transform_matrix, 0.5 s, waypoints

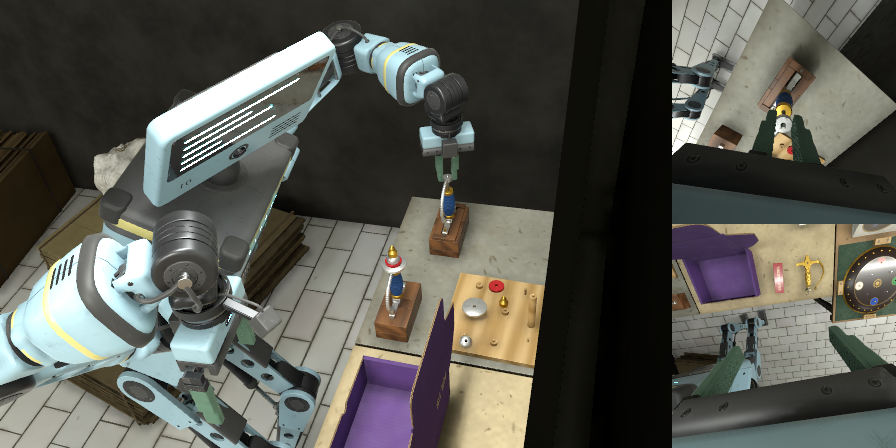R 288 -422 489, 0 0 -100, 0 -100 0, 110. L 454 374 193, -2 -1 -100, 96 29 -2, 20. Base. Camera 634 -895 1187, -26 71 -65, 96 23 -13
right matrix: 1.000 0.001 0.001 0.288 0.001 -1.000 0.001 -0.422 0.001 -0.001 -1.000 0.489; gripper: 0.110
left matrix: -0.292 0.956 -0.019 0.454 0.956 0.292 -0.009 0.374 -0.004 -0.021 -1.000 0.193; gripper: 0.020
base: 0.000 0.000 0.000

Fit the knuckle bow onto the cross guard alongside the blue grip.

right matrix: 1.000 0.001 0.001 0.289 0.001 -1.000 0.000 -0.422 0.001 0.000 -1.000 0.489
left matrix: -0.292 0.956 -0.020 0.454 0.956 0.292 -0.011 0.373 -0.004 -0.022 -1.000 0.191; gripper: 0.010
